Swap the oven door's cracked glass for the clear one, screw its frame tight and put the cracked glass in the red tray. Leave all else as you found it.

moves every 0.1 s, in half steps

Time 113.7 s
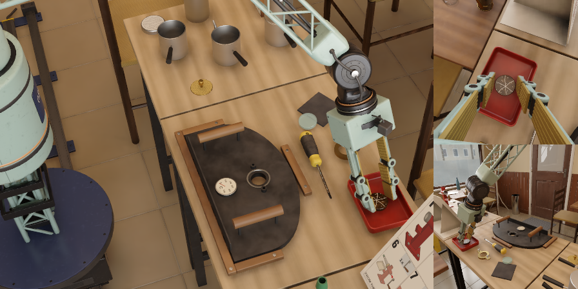C550 R568846494524590464415502448055e460694549

hold
hold
hold
R499488502
R497474505
R492454514
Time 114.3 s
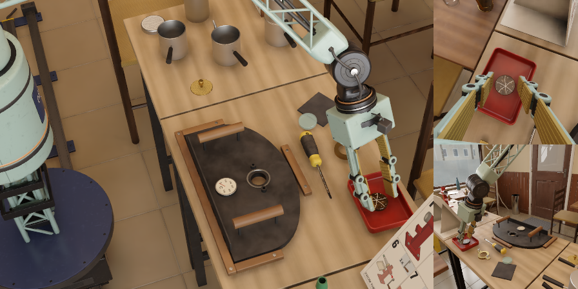C550 R567843494524590465415502448056e459692550

R485446526500500500508
R473446549501498498500
R457456572
R447468592503498499500
R443478603504498497500
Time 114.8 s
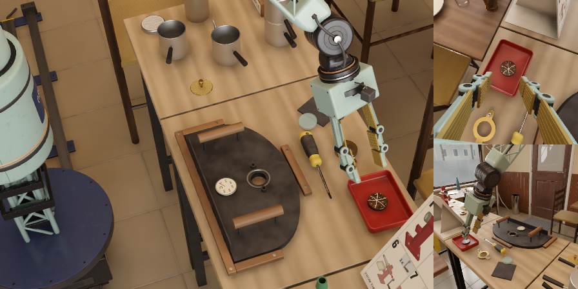C550 R559831509527590465416505447064e451676558

R437490605504498497500
R436498606505498498500
R438502607504498500500
R436502606504498500500
R438508607504498500500
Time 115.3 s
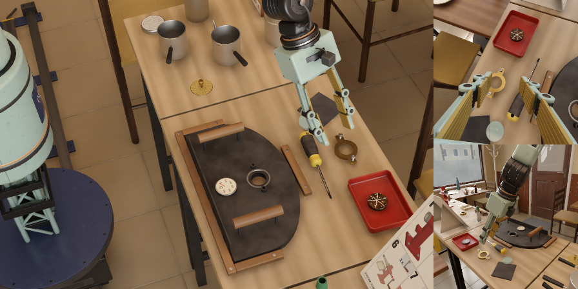C550 R544830536532589468417510445064e443662573

R437514605504498500500
R440520599504498500500
R443524594
R456522571503500502500
R470516550
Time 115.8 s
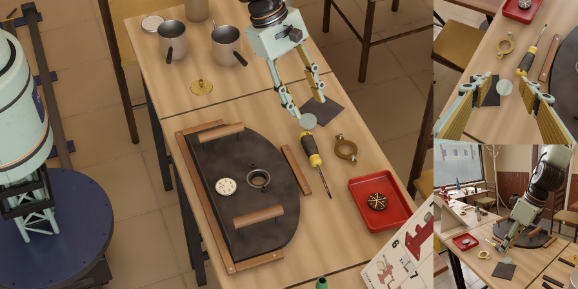C550 R530833559535589470418513444064e440657587

R484508521
R493506508
hold
hold
R503500499502510501500
